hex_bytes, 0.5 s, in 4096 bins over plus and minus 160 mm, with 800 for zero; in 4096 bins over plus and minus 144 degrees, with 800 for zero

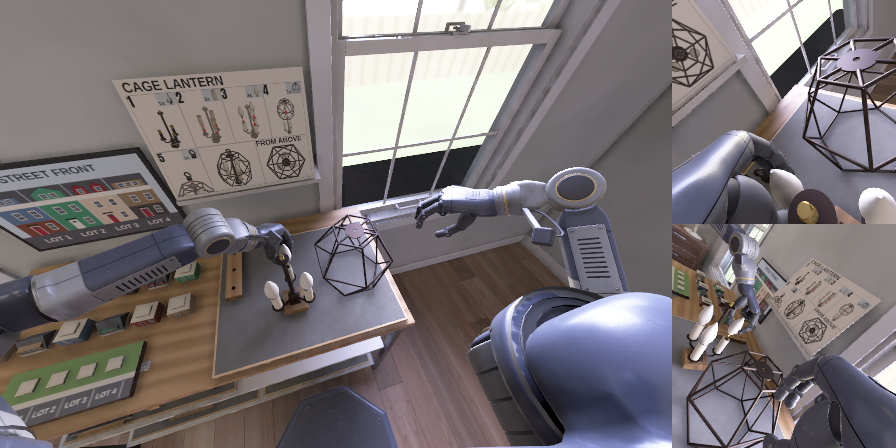R 222 392 349, -32 94 14, -86 -35 37, 36, tips 15 21 124, 23 72 125, 6 72 125, -10 40 66, -21 39 59. L -143 507 349, 19 98 -8, -25 -3 -97, 28, tips 15 -27 124, 24 -70 126, 6 -70 125, -10 -43 56, -22 -42 51. Base. Camera 706, 0 74 68, 100 0 0

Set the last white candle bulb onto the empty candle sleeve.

800800800800800800A178008008008008008008008008008008008008008008007F27FF80C800800800DBF800800800800800800800800800800800800800800800800800800
